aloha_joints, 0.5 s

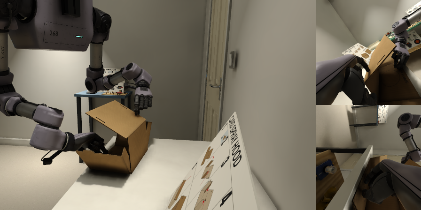R joints -28 -6 114 60 -74 -146, 292 -52 18, 69 40 -60, -42 90 12, 15, tips 15 32 124, 22 62 125, 5 61 125, -11 40 66, -27 38 60. L joints -25 15 138 56 -70 -41, 317 149 147, 13 -33 -93, -55 76 -35, 38, tips 15 -10 116, 24 -82 117, 5 -44 74, -11 -40 66, -27 -37 59. Torso joints 696. Base. Camera 825 -655 385, -45 87 -20, 89 46 3
[-0.431, 0.263, 2.400, 0.974, -1.228, -0.712, 0.40, 0.015, -0.010, 0.116, 0.024, -0.082, 0.117, 0.005, -0.044, 0.074, -0.011, -0.040, 0.066, -0.027, -0.037, 0.059, -0.483, -0.113, 1.994, 1.046, -1.283, -2.553, 0.15, 0.015, 0.032, 0.124, 0.022, 0.062, 0.125, 0.005, 0.061, 0.125, -0.011, 0.040, 0.066, -0.027, 0.038, 0.060, 0.696, 0.000, 0.000, 0.000]

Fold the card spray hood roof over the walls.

[-0.439, 0.240, 2.391, 0.960, -1.238, -0.730, 0.39, 0.015, -0.010, 0.116, 0.024, -0.081, 0.117, 0.005, -0.044, 0.074, -0.011, -0.040, 0.067, -0.027, -0.037, 0.059, -0.521, -0.047, 2.075, 1.075, -1.295, -2.484, 0.49, 0.015, 0.018, 0.125, 0.024, 0.085, 0.125, 0.005, 0.074, 0.125, -0.011, 0.040, 0.067, -0.027, 0.038, 0.060, 0.696, 0.000, 0.000, 0.000]
